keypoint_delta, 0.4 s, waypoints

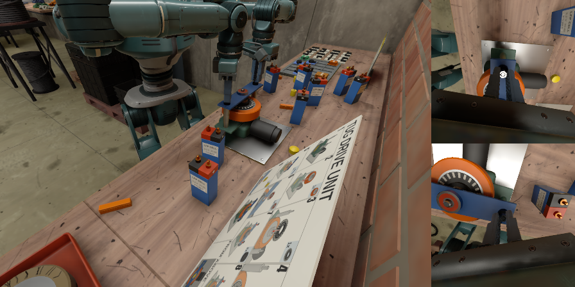R 41 279 563, 0 100 0, -14 0 -99, 12. L 154 277 719, -1 100 0, 71 0 -71, 12. Base. Camera 1315, 1 64 77, 100 -1 0

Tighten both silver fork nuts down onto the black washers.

R500500500512500480488500519 L499500500479500503524500497
